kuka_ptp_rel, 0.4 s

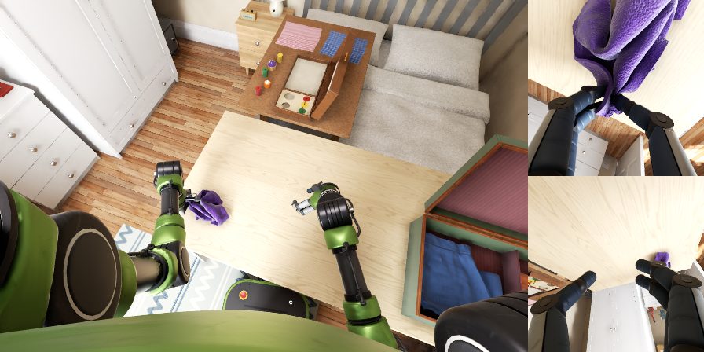R joints -19 -18 117 -20 -54 -111, 448 -79 235, 27 42 -87, -84 55 0, 52, tips 0 -35 145, 12 34 147, -12 34 146. L joints 22 6 71 -9 -102 -18, 429 376 64, 22 3 -98, -97 -6 -22, 1, tips 0 3 143, 12 -16 146, -12 -14 146. Torso joints 842. Base. Head 8 62. Camera 96 9 1029, 46 7 -88, 14 -99 0

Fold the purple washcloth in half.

R: GRIP(52.7)
L: PTP_REL {A1 1.00, A2 -3.48, A3 9.13, A4 8.38, A5 -2.59, A6 9.15}
L: GRIP(0.0)
